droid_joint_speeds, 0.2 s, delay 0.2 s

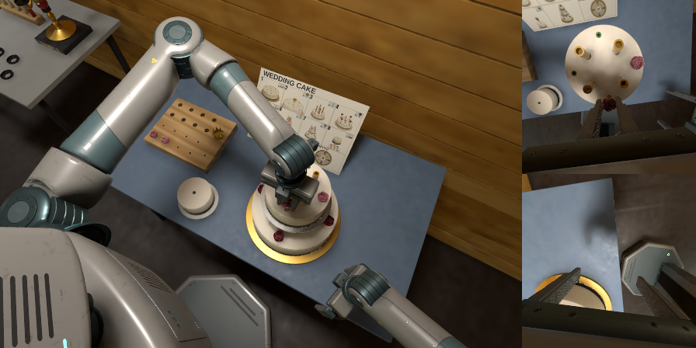R joints 88 53 -124 128 -114 55 -8, 425 -240 151, 0 15 -99, -100 1 0, 128. L joints 97 17 -102 116 92 -78 113, 481 4 322, 0 0 -100, 26 -97 0, 30. Torso joints 786. Base. Camera 231 -172 1116, 30 33 -90, 69 -72 -3

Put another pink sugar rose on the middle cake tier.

[0.00, 0.00, 0.00, 0.00, 0.00, 0.00, 0.00, 0.00, -0.10, -0.02, -0.06, -0.03, -0.12, 0.04, 0.01, 0.80, 0.000, 0.000, 0.000, 0.00]
